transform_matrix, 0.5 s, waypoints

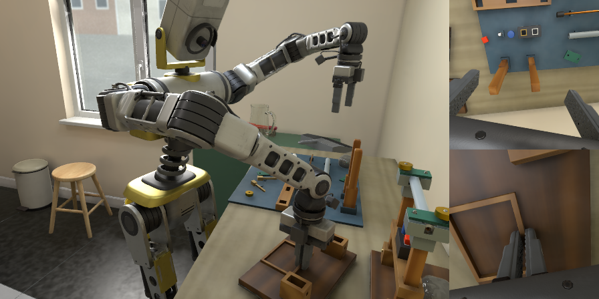R 478 -63 33, 0 0 -100, 100 -6 0, 6. L 399 330 330, 0 0 -100, 0 100 0, 110. Base. Camera 696 -662 532, -57 75 -34, 79 61 2
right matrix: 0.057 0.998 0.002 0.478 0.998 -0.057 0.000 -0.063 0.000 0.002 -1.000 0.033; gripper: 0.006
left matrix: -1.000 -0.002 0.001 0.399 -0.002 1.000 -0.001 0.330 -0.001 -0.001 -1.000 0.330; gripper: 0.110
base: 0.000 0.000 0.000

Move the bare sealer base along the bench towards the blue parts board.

right matrix: 0.056 0.998 0.003 0.477 0.998 -0.056 0.000 -0.063 0.000 0.003 -1.000 0.064; gripper: 0.000
